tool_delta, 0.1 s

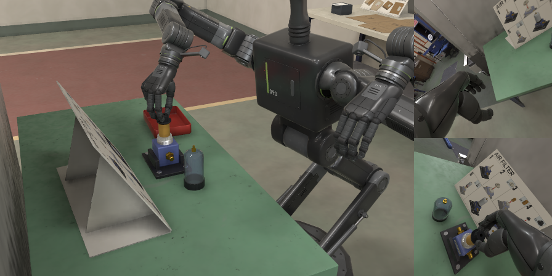R -125 492 1115, 0 100 0, -53 0 -85, 20, tips 15 29 124, 24 64 125, 6 63 125, -10 43 56, -22 42 51. L 298 410 768, 0 100 0, 82 0 57, 52, tips 15 -13 124, 21 -80 125, 4 -80 125, -12 -81 122, -28 -83 109. Base. Camera 652, 0 45 89, 100 0 0

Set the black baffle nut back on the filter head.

R501500502500500558485t502514496i499492498m499495498r500500500l501499501 L500500500500500500501t501500500i500500500m500500500r500501500 B500500500
